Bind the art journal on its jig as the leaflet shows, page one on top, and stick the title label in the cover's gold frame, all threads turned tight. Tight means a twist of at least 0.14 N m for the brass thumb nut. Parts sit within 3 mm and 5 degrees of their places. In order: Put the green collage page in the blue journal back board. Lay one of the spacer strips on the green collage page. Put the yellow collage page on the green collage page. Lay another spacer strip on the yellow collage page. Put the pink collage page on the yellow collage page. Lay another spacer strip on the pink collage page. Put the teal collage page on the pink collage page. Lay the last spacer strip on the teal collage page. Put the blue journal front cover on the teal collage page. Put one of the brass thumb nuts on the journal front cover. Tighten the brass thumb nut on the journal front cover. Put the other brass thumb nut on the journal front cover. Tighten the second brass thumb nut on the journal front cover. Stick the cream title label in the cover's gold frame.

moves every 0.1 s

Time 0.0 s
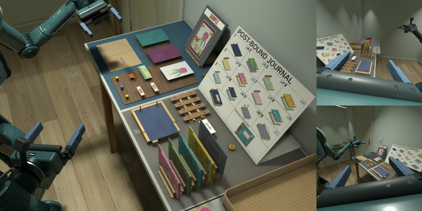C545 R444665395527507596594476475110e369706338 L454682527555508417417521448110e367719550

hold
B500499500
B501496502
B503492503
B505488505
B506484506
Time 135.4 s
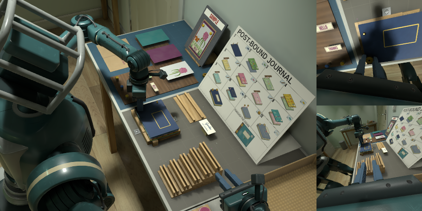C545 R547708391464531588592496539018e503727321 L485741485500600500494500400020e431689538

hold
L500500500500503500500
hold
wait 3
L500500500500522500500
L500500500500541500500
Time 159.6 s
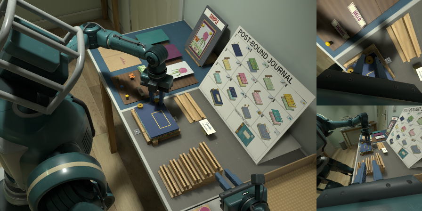C545 R547708391464531588592496539018e503727321 L500741493500600499595499470027e438695534

L500500500500444500500
L500500500500444500500
L500500500500444500500
L500500500500444500500
L500500500500444500500e500500500
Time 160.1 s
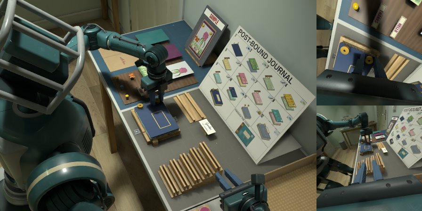C545 R547708391464531588592496539018e503727321 L500741493501600499574500567027e438697534

L500500500500444500500
L500500500500444500500
L500500500500444500500
L500500500500445500500
L500500500500443500500
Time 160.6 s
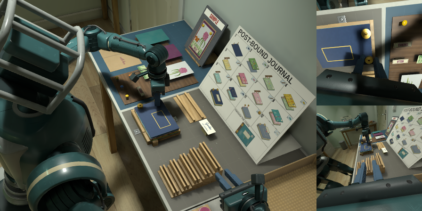C545 R547708391464531588592496539018e503727321 L500741493501600500480500598027e438698533

L500500500500444500500e500501500
L500500499500444500500
L500499500500444500500
L500500500500444500500
L500500500500444499500
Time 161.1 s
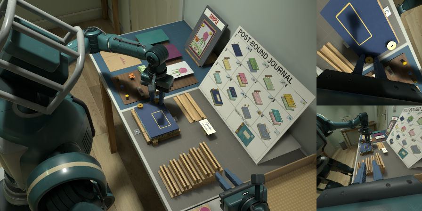C545 R547708391464531588592496539018e503727321 L500741493500600499409500542027e439700533

L500500500500444499500e499502500
L500500500500444500500
L500500500500443500500
L500500499500447500500
L500500499500467500500
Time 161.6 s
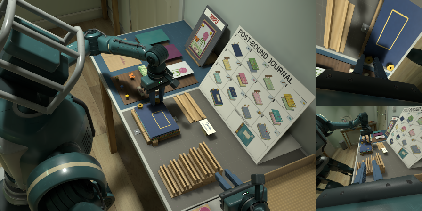C545 R547708391464531588592496539018e503727321 L500741492500600499421500439027e439702532

hold
hold
hold
L500500501500523500473e500495501
L500500501500546500500
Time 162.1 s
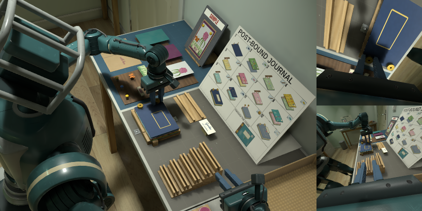C545 R547708391464531588592496539018e503727321 L500741493500600500411500455021e439702532

L500500501500556500500
L500500500500556500500
L500500500500556500500
L500500500500557500500e499494502
L500500500500557500500
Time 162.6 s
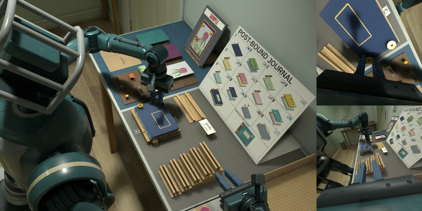C545 R547708391464531588592496539018e503727321 L500741493501600500416501554020e438699533

L499500501500556500500
L499500501500556500500
L499500501500557501500
L499500501500556501500e500495501
L499500501500556500500
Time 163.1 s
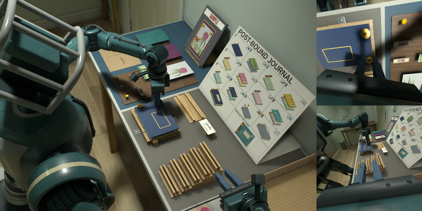C545 R547708391464531588592496539018e503727321 L500741493501600499503501600020e438698534

L499500501500556500500
L499500501500557500500
L499500501501557500500
L499500501501556500500e500494501
L499500501501556500500
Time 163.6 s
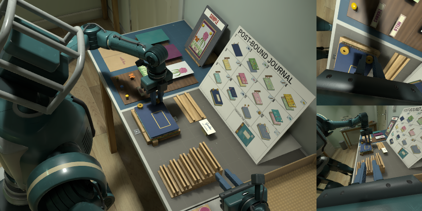C545 R547708391464531588592496539018e503727321 L500741492501600499583500556020e438696534

L499500502501557501500
L500500502501556501500
L500500502500557500500
L500500501500556500500
L500500501501556500500e498495502
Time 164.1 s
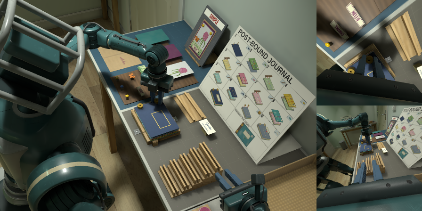C545 R547708391464531588592496539018e503727321 L500741492500600499586499448020e438695534

L500500501501557500500
L500500502500557500500
L500500502500556500500
L500500501500556500500
L500500501500556500500
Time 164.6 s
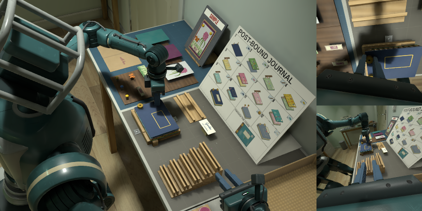C545 R547708391464531588592496539018e503727321 L500741492500600499509499400019e438694534

L500500501500553500500e499496501
L500500501500533500500
L500500501500512500500
hold
L500500501500500500500
hold
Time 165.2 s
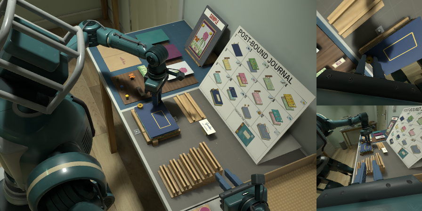C545 R547708391464531588592496539018e503727321 L500741492500600499459499409019e438693534

L500500501500496500510
L500500501500476500508
L500500501500455500500
L500500500500446500500
L500500499500443500500e500501500
